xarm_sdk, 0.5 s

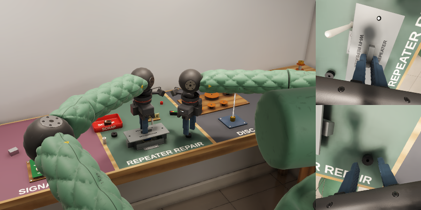R 749 -390 819, 0 0 -100, 25 -97 0, 38. L 839 -235 841, 0 0 -100, -96 29 0, 11. Camera -88 461 1560, 68 -56 -47, -64 -76 -2
right.set_servo_cartesian([749.4, -389.6, 818.6, -179.9, 0.0, 14.7])
right.set_gripper_position(294)
left.set_servo_cartesian([838.8, -234.9, 840.6, -180.0, -0.2, -107.0])
left.set_gripper_position(84)

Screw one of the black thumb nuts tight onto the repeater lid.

right.set_servo_cartesian([749.4, -389.6, 818.5, -179.9, 0.0, 14.7])
left.set_servo_cartesian([838.8, -235.3, 828.0, -180.0, -0.2, -107.0])
left.set_gripper_position(0)
